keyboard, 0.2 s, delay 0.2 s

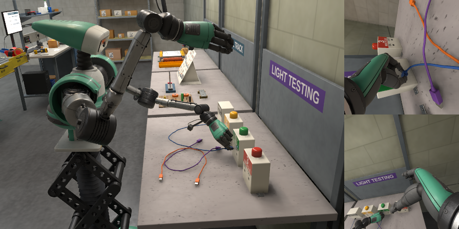R 107 142 933, 36 57 74, 93 -17 -32, 96, tips 15 -12 123, 21 106 124, 4 106 125, -13 107 122, -28 104 102. L 240 676 1295, 65 76 -1, -3 4 100, 3, tips 16 -34 124, 16 -58 125, 6 -45 63, -10 -43 56, -22 -42 51. Base. Camera 733, -1 36 93, 100 4 0

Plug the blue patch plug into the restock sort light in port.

L> d5 w1 x3
